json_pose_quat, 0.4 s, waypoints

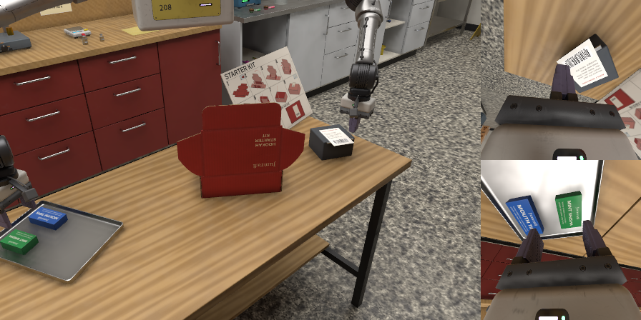R 427 -536 101, -1 1 -100, 79 -62 -1, 69. L 352 473 139, 0 0 -100, -78 -63 0, 0. Base. Camera 1335 -242 740, -80 26 -53, 31 95 0
{"right": {"position": [0.427, -0.536, 0.101], "rotation": [0.005, -0.899, -0.437, 0.002], "gripper": 0.069}, "left": {"position": [0.352, 0.473, 0.139], "rotation": [0.000, 0.903, -0.429, 0.001], "gripper": 0.000}, "base": [0.000, 0.000, 0.000]}

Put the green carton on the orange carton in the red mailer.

{"right": {"position": [0.434, -0.557, 0.093], "rotation": [-0.001, -0.901, -0.433, 0.001]}}
